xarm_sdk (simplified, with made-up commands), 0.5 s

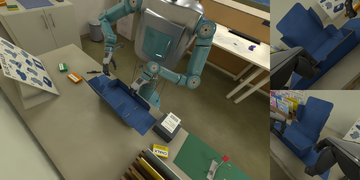R 391 -170 94, -4 38 -92, 100 9 -1, 63, tips 15 8 124, 21 87 125, 4 86 125. L 428 52 57, 9 -2 -100, -98 15 -9, 0, tips 15 -36 123, 21 -47 124, 5 -47 123. Base. Camera 902 276 728, -58 -27 -77, -56 81 15
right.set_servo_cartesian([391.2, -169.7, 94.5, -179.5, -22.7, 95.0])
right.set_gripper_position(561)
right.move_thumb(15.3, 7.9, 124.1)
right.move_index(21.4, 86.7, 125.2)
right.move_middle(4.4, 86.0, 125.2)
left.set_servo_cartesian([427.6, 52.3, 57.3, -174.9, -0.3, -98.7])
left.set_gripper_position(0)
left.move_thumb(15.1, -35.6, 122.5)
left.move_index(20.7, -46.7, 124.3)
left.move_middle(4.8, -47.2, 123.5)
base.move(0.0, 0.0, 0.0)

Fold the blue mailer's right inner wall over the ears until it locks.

right.set_servo_cartesian([402.8, -225.8, 103.2, -184.0, -39.6, 90.4])
right.set_gripper_position(384)
right.move_thumb(15.4, 17.9, 124.2)
right.move_index(21.3, 77.4, 125.2)
right.move_middle(4.4, 79.2, 125.2)
left.set_servo_cartesian([428.6, 53.6, 54.6, -175.3, 0.0, -96.0])
left.move_thumb(19.7, -69.3, 104.9)
left.move_index(17.5, -22.4, 110.6)
left.move_middle(5.0, -36.7, 117.3)
base.move(0.2, 0.1, 0.0)
